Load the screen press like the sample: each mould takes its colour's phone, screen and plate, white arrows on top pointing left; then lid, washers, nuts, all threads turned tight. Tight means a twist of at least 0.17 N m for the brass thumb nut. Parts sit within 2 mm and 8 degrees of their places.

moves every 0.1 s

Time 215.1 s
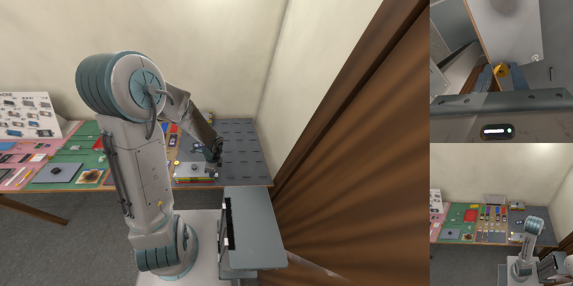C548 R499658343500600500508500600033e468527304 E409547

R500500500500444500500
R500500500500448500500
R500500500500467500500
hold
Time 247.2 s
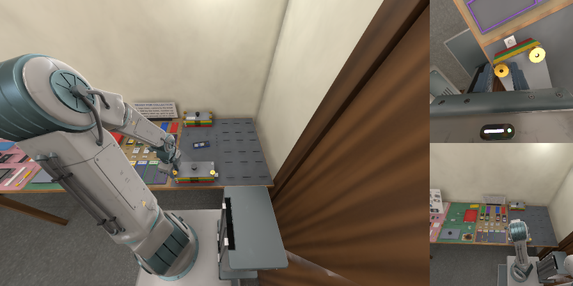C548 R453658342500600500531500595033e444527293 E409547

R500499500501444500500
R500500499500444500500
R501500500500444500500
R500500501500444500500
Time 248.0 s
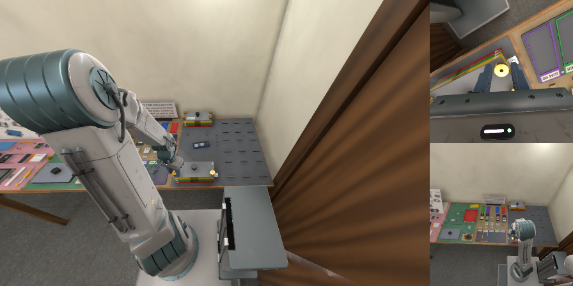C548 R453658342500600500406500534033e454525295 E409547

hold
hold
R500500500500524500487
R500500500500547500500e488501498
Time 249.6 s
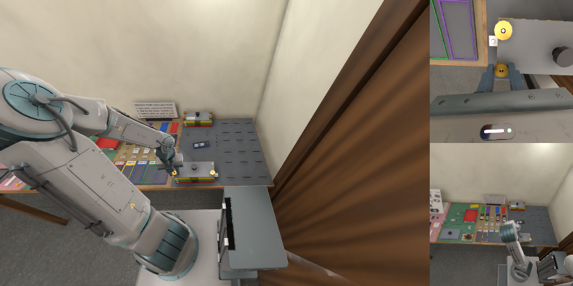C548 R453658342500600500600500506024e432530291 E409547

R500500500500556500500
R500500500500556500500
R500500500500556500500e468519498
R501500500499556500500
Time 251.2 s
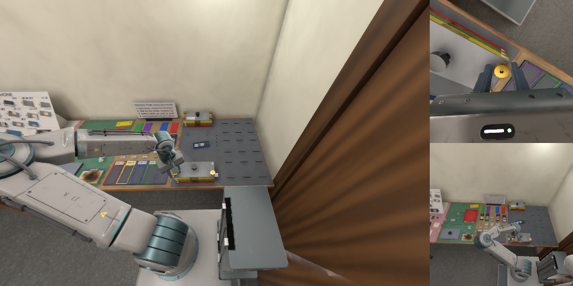C548 R453658342500600500426500433033e394559291 E409547

R500500500500445500500e518478498
R500499500500443500500
R500499500500444500500
R500499500500444500500e524475500
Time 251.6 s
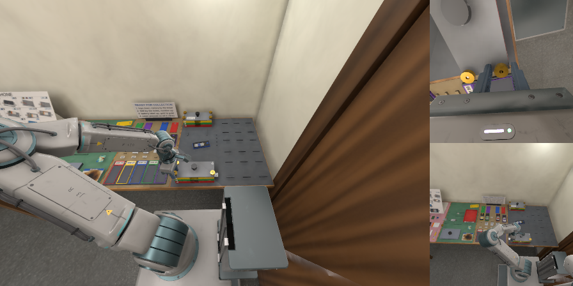C548 R453658342500600500500500400033e403549290 E409547

R500500500500444500500
R499500500500444500500
R500500500500444500500e530479500
R500499500501444500500
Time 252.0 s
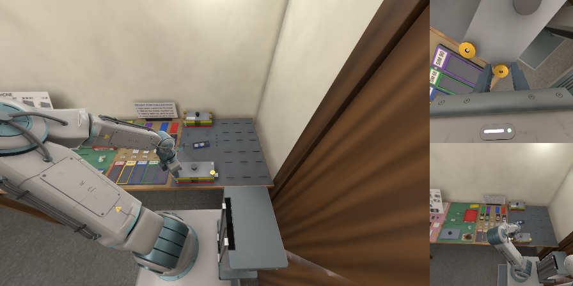C548 R453658342500600500567500425033e415539291 E409547

R500499500500444500500e530482501
R500500500500444500500
R500500500500444500500e528486503
R500500500500444500500
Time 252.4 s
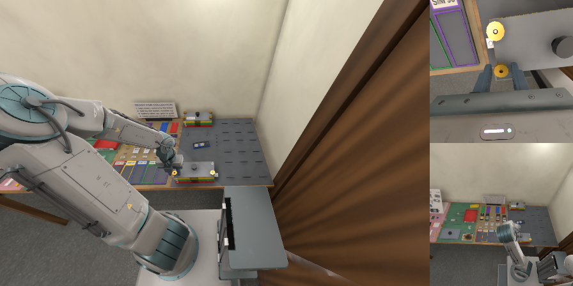C548 R453658342500600500600500510033e428532291 E409547

R500500500500444500500
R500499500500444500500
R500499500500444500500e521493501
R500500500500444500500
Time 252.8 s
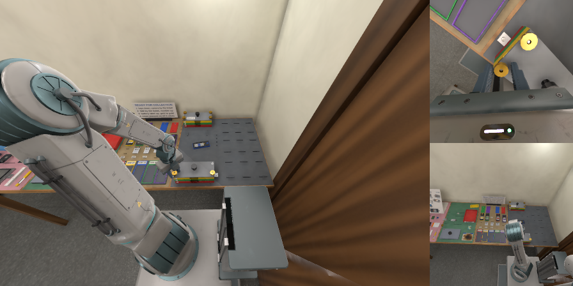C548 R453658342500600500559500581033e439528293 E409547

R500500500500444500500
R500500500501444500500
R500500500501444500500
R500500500500444500500
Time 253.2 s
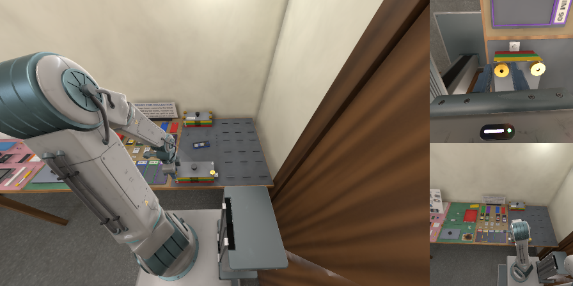C548 R453658342500600500490500599033e447526294 E409547

R500499500500444500500e510498502
R500499500500444500500
R499500499500444500500
R500500500500448500500
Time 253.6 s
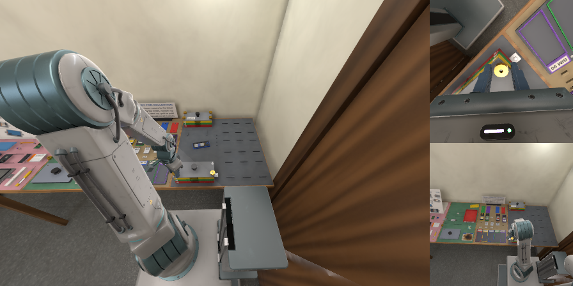C548 R453658342500600500414500551033e451525295 E409547

R501500500500467500500
R500500500
hold
hold
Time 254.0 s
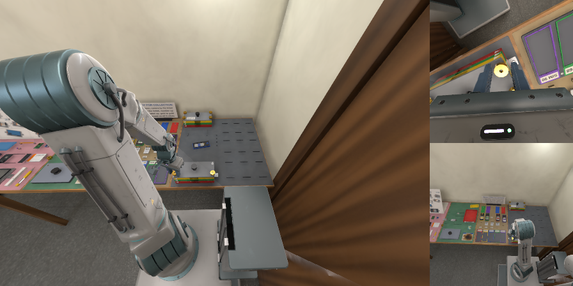C548 R453658342500600500406500533033e453525295 E409547

R500500500500523500487
R500500500500547500500
R500500500500556500500
R500500500500556500500
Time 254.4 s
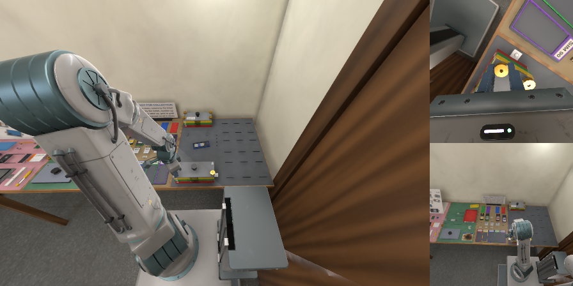C548 R453658342500600500445500583023e450525294 E409547

R500500500500556500500e485503497
R500500500500556500500
R500500500500556500500
R500500500500556500500
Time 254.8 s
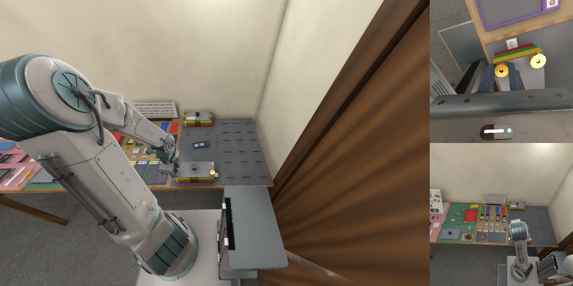C548 R453658342500600500525500597023e444526293 E409547

R500500500499556500500e481505498
R500500500499556501500
R500500500500556500500
R500500500500556500500e475508498
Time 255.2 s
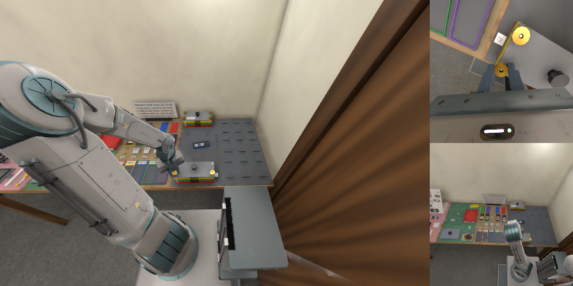C548 R453658342500600500588500547023e437529292 E409547

R500501500500556500500
R500501500499556500500
R500501500499556500500
R500501500500556500500e468517497
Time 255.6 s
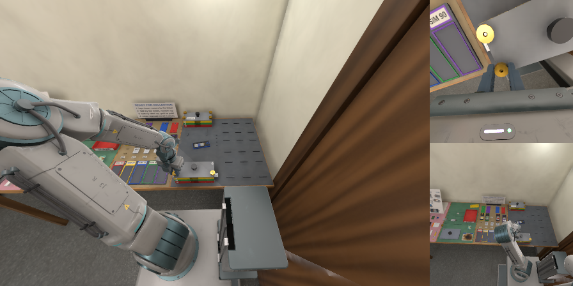C548 R453658342499600500594500465023e425533291 E409547

R500501500500556499500
R500501500499556499500
R500501500499556500500
R501501500500556500500e470523500
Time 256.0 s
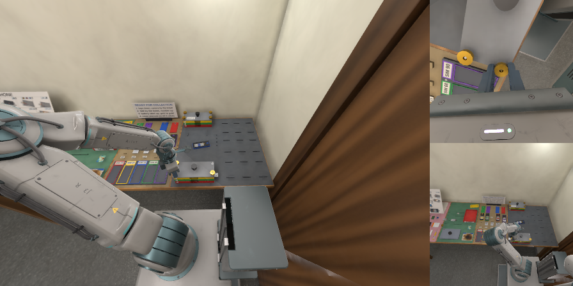C548 R452658342500600500537500407023e411542290 E409547

R501501500500556500500
R501501499500556500500
R501501499499557500500e474527502
R501501499499557499500
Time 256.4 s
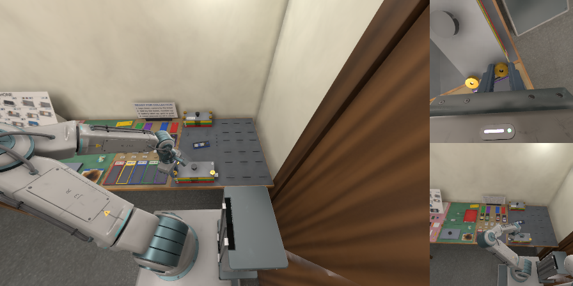C548 R452658342499600500466500406023e400552290 E409547

R501501499499556499500
R501501499500552500500
R501502499500533500500e488517502
R501502499499508499510
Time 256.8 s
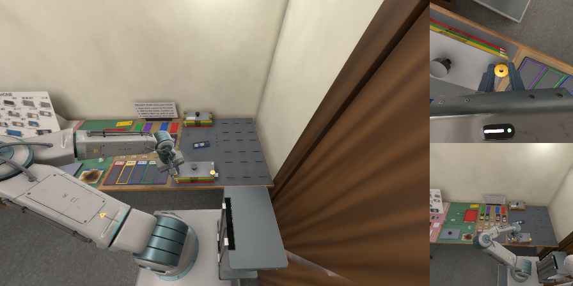C548 R453658342499600501413500450023e393561290 E409547

R501502499499479499500
R501502500500456500500
R501500500500445500500
R500500499500443500500e520476499
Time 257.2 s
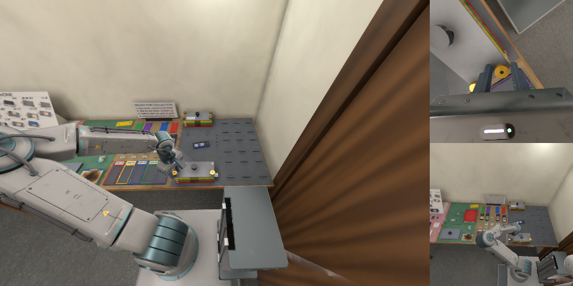C548 R453658342500600500459500409033e398554290 E409547

R499500500500444500500
R500500500500444500500
R500499500500444500500e527476499
R500499500500444500500
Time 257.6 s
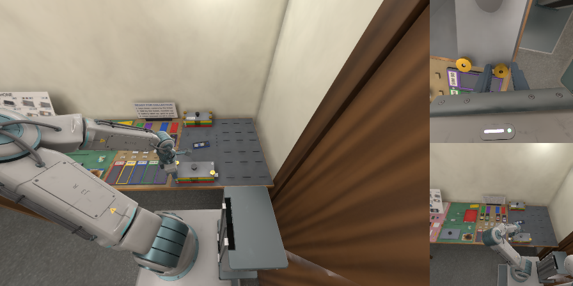C548 R453658342500600500540500408033e408544290 E409547

R500499500500443500500e529479501
R500500500500444501500
R500500500500444501500
R500499500501444500500e529484501
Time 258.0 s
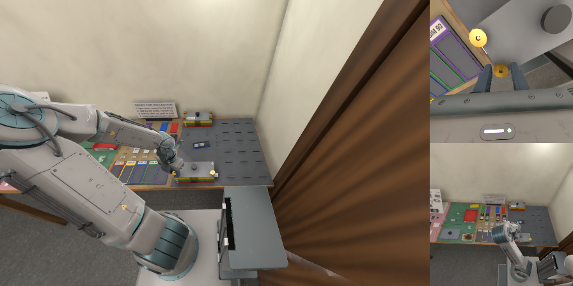C548 R453659342500600500591500459033e422535291 E409547

R500499500501444500500
R499500500500444500500
R500500500500444500500
R500500500500444500500
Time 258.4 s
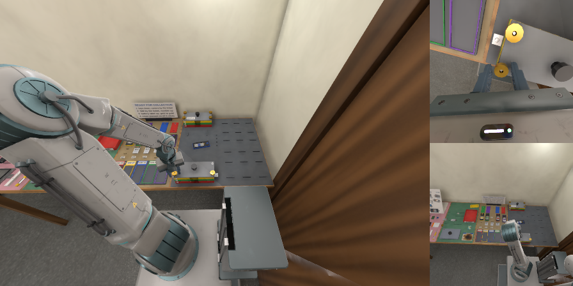C548 R453659342500600500587500550033e434530292 E409547

R500500500501444500500
R500499500501444500500e518495501
R500499500500444500500
R500500500500444500500
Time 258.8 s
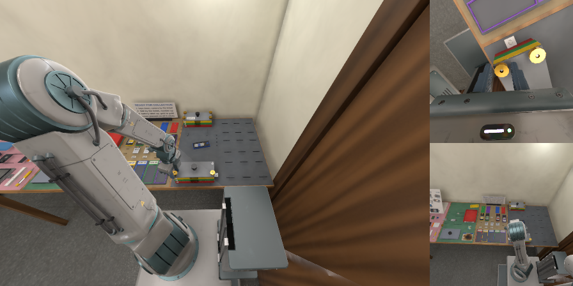C548 R453658342500600500531500595033e442527293 E409547

R500500500501444500500
R500500500501444500500
R500500500500445499500
R500500500500448499500
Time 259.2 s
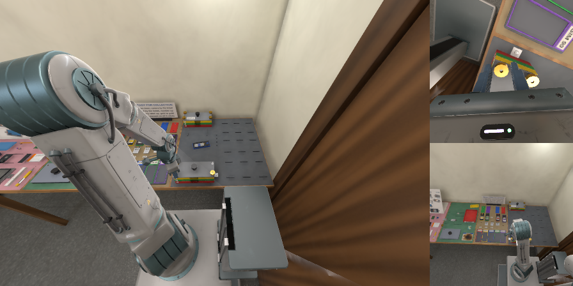C548 R453659342500600500451500587033e449526295 E409547

R500500500500467500500
hold
hold
R500500500500500500500
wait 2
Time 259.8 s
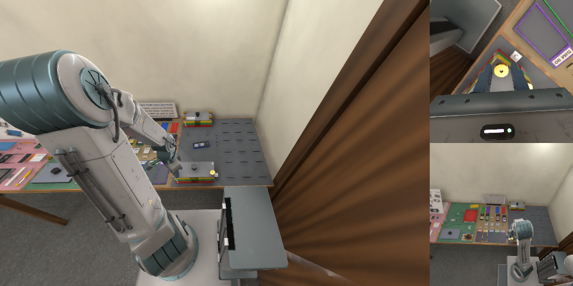C548 R453659342500600500427500569033e451526295 E409547

R500500500500523500487
R500500500500547500500e488502498
R499500500500556500500
R499500500500556500500
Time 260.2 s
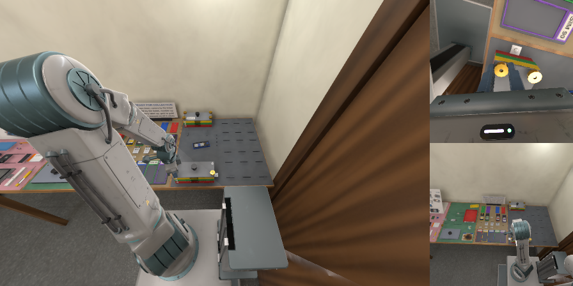C548 R453658342500600500473500596023e447526294 E409547

R499500500500556501500
R499500500500556501500e482504498
R499500500499556500500
R500500500499556500500
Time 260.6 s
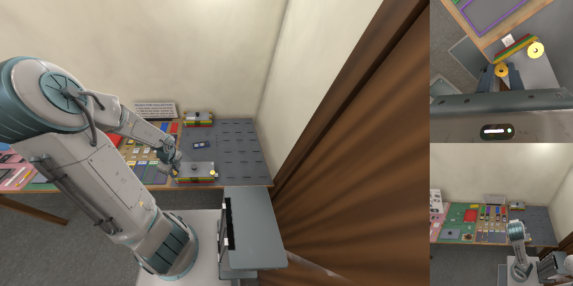C548 R453659342500600500554500584023e440528293 E409547

R500500500500556500500
R500500500500557500500
R500500500500556500500e473511497
R500500500500556500500
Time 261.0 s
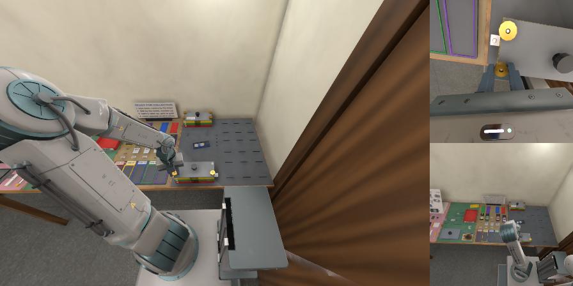C548 R453658342500600500599500517023e430531291 E409547

R500501500500556500500
R500501500499556500500e469517499
R500501500499556500500
R501501500500556500500
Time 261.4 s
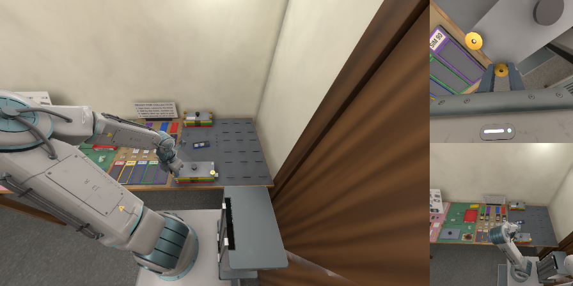C548 R453658342500600500578500438023e418537290 E409547

R501501500500556500500e467523500
R501501500499556499500
R501501500499556499500
R501501500500556500500
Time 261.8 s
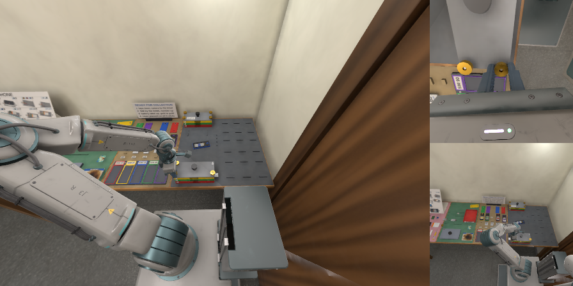C548 R453658342500600500507500400023e405547290 E409547

R501501499500556500500e475526501
R501501499499556499500
R501501499499557499500
R501501499500553500500
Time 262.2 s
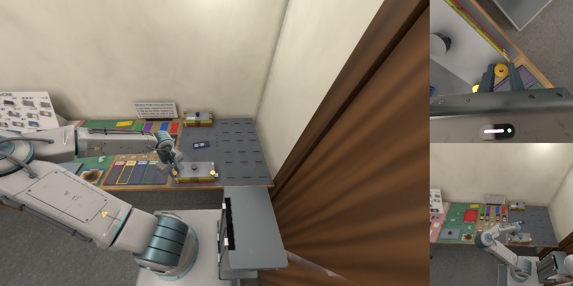C548 R452658342500600500430500428023e395558290 E409547

R501502499500533500500e489516502
R501502499499508500510
R501502499499479499500
R501502499500456500500
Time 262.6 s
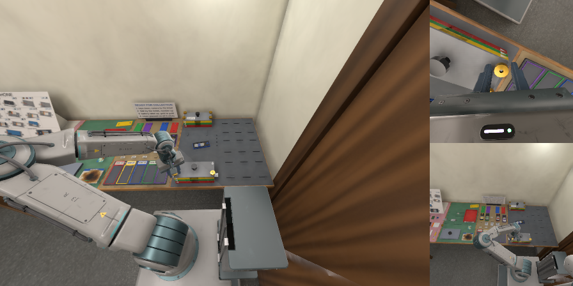C548 R453659342500600500415500447033e393560291 E409547

R500500499500445500500e518477498
R500500499500443500500
R500500500500443500500
R501499500500444500500e524476500
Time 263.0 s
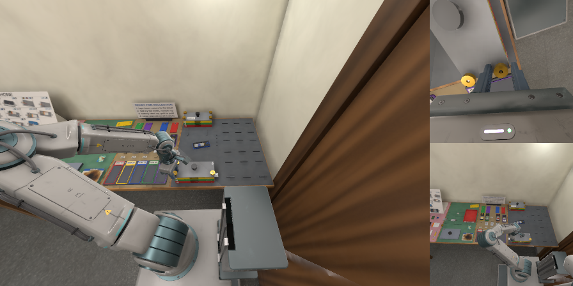C548 R453659342500600500490500401033e403550291 E409547

R500499500501444500500
R499500500501444500500
R500500500500444500500e528480501
R501499501500444500500
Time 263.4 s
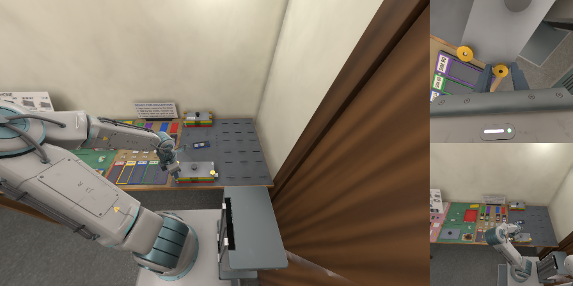C548 R453659342500600500558500419033e414540291 E409547

R500499500500443500500
R500500500500444500500e529483502
R500500500500444500500
R499500500500444500500
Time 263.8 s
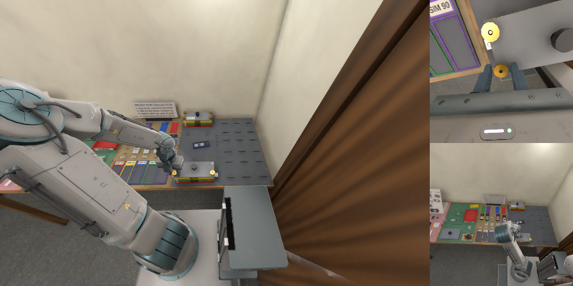C548 R453659342500600500600500500033e427532292 E409547

R500499500500444500500e525489502
R500499500501444500500
R500500500501444500500
R501500500500444500500
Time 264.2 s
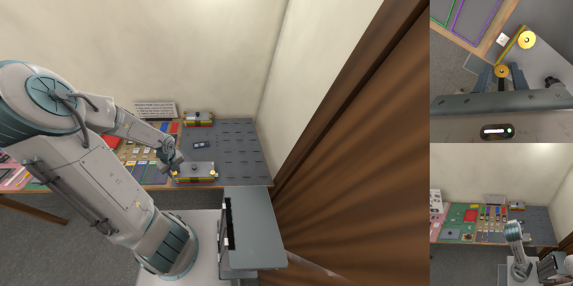C548 R453659342500600500567500574033e438528293 E409547

R500500500500444500500
R499500500500445500500e514496502
R500500500500445500500
R500500500501444500500
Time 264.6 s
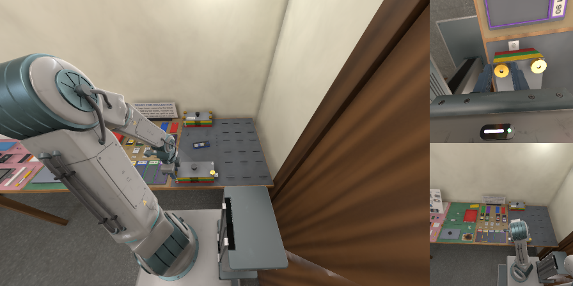C548 R453659342500600500490500600033e445527294 E409547

R501500500501444500500
R500499500500448500500
R499499500500467500500
R500500500500488500500
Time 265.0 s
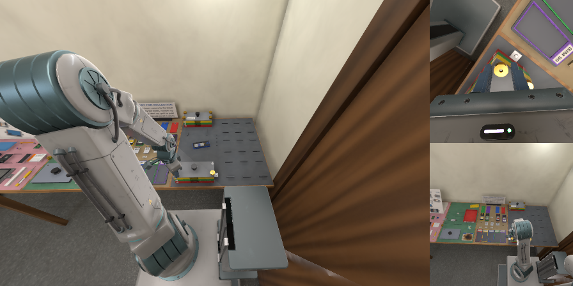C548 R453659342500600500431500572033e451526295 E409547

hold
hold
R500500500500524500483
R500500500500547500500e487502498
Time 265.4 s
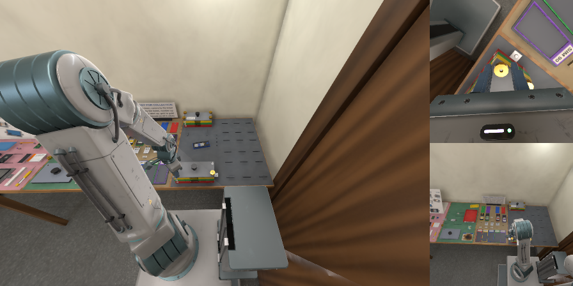C548 R453659342500600500437500578033e450526295 E409547

R500500499500555500500
R499500500500556500500
R499500500499556500500
R499500500499556500493
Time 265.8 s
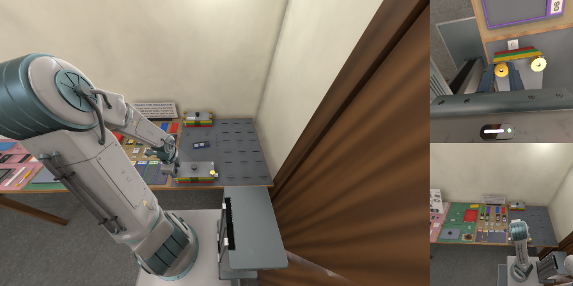C548 R453659342500600500515500599022e444527294 E409547

R499501500500556500504e479506498
R500501500500556500500
R500501500499556500500
R500501500499557500500e475509498
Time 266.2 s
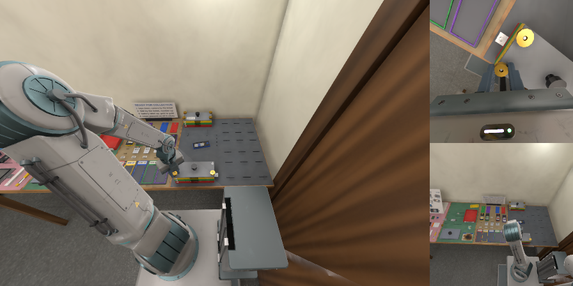C548 R453659342500600500583500556022e435529293 E409547

R500501500500556500500
R500501500500556500500e471513498
R500501500500556500500
R500501500500556500500
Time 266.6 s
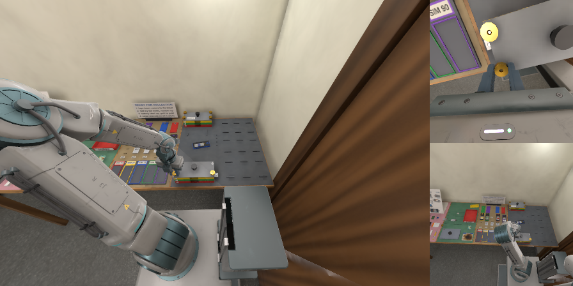C548 R453658342500600500597500476022e424534291 E409547

R500501500499556500500e467520500
R501501500499557500500
R501501500500557500500
R501501500500556499500e469525500
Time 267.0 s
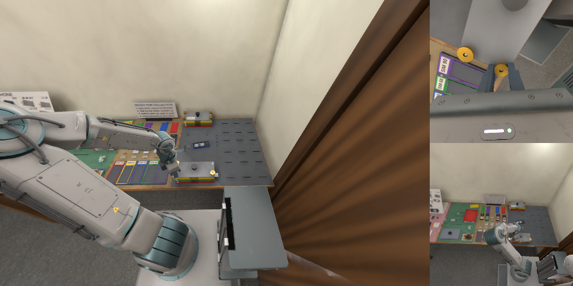C548 R453658342499600500555500417022e411542290 E409547

R501501500499556499500
R501501500499556500500
R501501499499556500500e475527501
R501501499499556500500
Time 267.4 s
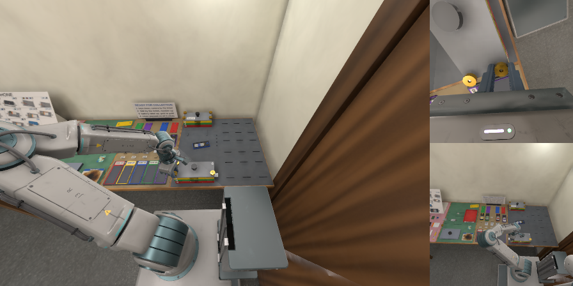C548 R452658342499600500466500406022e399553290 E409547

R501501499499556499500
R501501499499553499500e481525502
R501501499499533500500
R501501499500513500500
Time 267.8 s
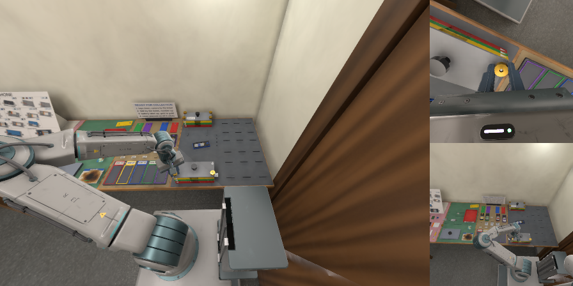C548 R453658342500600500414500449022e392562291 E409547

R500500500500499500500
hold
hold
hold
hold
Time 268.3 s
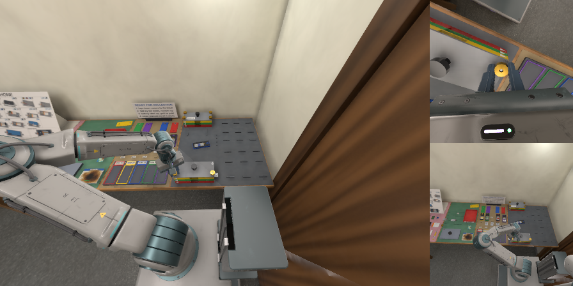C548 R452658342500600500414500449022e392562291 E409547

R500500500500501500500
R500500500500504500500
hold
hold
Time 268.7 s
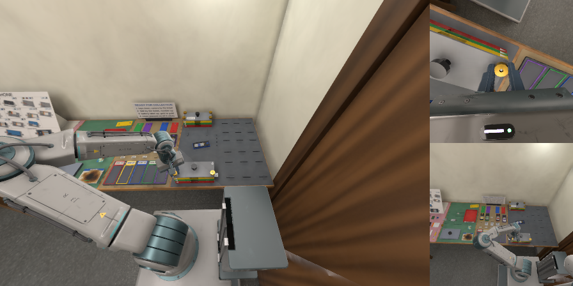C548 R452658342500600500413500451022e392562291 E409547

hold
R500500500500501500510
hold
hold
hold
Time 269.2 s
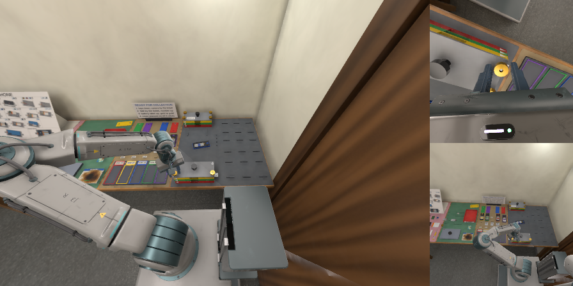C548 R452658342500600500412500452032e392562291 E409547

R500493500
R500481500
R500470499e502491485
R501464499e502491482
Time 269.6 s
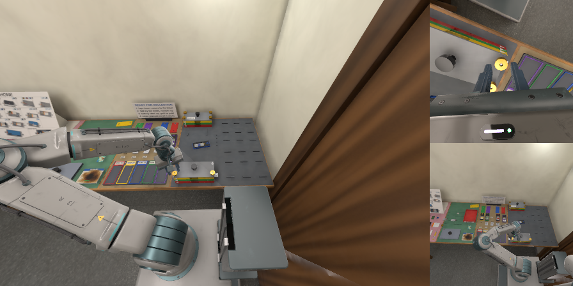C548 R452651342500600500412500452032e393560287 E409547

R500467500
R500476501
R500486500
hold
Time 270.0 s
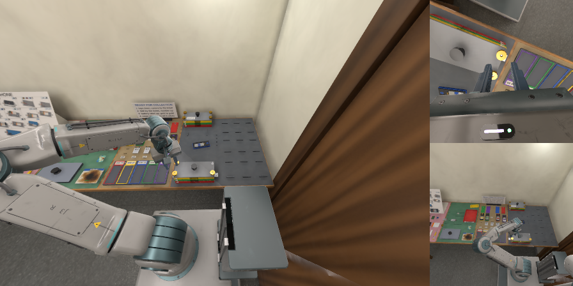C548 R452640342500600501412500452032e394556282 E409547

R500499500
hold
hold
B503500498
B511500493
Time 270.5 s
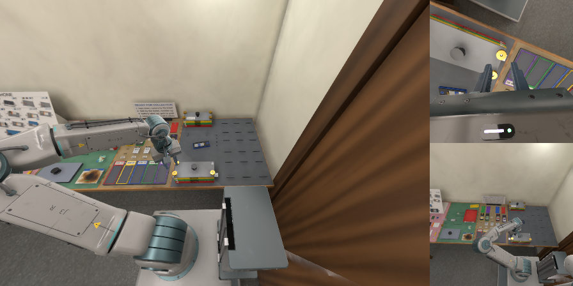C548 R452640342500600500412500452032e394556282 E409547

B523500486
B535499479
B545499473
B553498468
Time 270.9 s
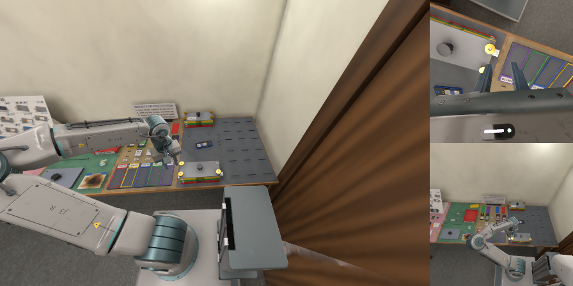C548 R452640342499600500412500452032e394556282 E409547

B560498464
B564498462
B566498462
B565498460
